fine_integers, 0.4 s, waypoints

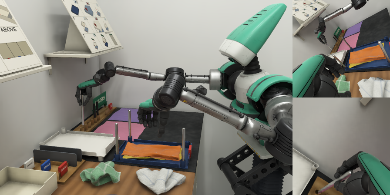R 823 -236 171, 20 -6 -98, 94 -26 21, 4, tips 15 36 124, 24 54 125, 6 55 125, -10 41 58, -21 41 53. L 504 298 228, 6 -25 -97, -28 93 -26, 41, tips 15 -19 124, 21 -75 125, 4 -75 125, -13 -75 122, -28 -77 110. Base. Camera 582 1177 556, -5 -97 -25, -100 5 0
82344,-23585,17110,23646,17940,1790,354,1506,3595,12442,2401,5399,12537,597,5500,12502,-980,4147,5814,-2142,4053,5274,50396,29848,22815,-4426,30606,-4019,4117,1534,-1858,12432,2095,-7463,12532,408,-7487,12540,-1268,-7548,12188,-2756,-7724,10964,0,0,0

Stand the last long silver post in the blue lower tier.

67053,-22397,18569,19967,22378,2203,0,1599,4340,12233,2306,5053,12465,561,5186,12437,-988,4162,5802,-2107,4056,5260,50394,29760,22869,-4424,30605,-4000,4140,1502,-1881,12434,2091,-7413,12529,411,-7494,12536,-1264,-7490,12185,-2760,-7704,10963,2,-8,0
